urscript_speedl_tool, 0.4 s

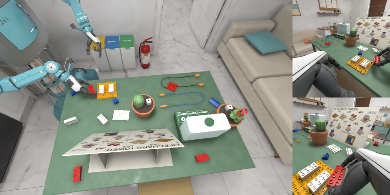R -341 690 479, 54 80 25, 42 -1 -91, 39, tips 15 10 124, 15 83 125, 6 45 63. L -346 624 722, -18 79 -59, -96 0 29, 46, tips 15 -5 124, 15 -89 125, 6 -43 74. Base. Camera 756, 1 85 52, 100 -1 0

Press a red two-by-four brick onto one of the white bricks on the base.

speedl(in_tool([0.086, -0.024, 0.062, -0.37, -0.01, 0.46]), a=5) # right
rq_move(191) # right
set_thumb([0.000, 0.000, 0.000]) # right
set_index([0.000, 0.000, 0.000]) # right
set_middle([0.000, 0.000, 0.000]) # right
speedl(in_tool([0.000, 0.000, 0.000, 0.00, 0.00, 0.00]), a=5) # left
rq_move(133) # left
set_thumb([0.000, 0.000, 0.000]) # left
set_index([0.000, 0.000, 0.000]) # left
set_middle([0.000, 0.000, 0.000]) # left
set_base([0.000, 0.000, 0.000])
